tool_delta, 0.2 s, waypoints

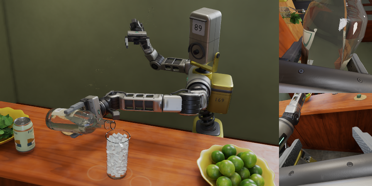R 20 491 1601, 9 31 -95, -100 1 -9, 110. L -197 542 843, -61 3 -79, -23 -96 14, 78. Camera 1816, 3 44 90, 100 -6 0

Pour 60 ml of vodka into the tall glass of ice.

R500499500500501499500 L500503498500500499490
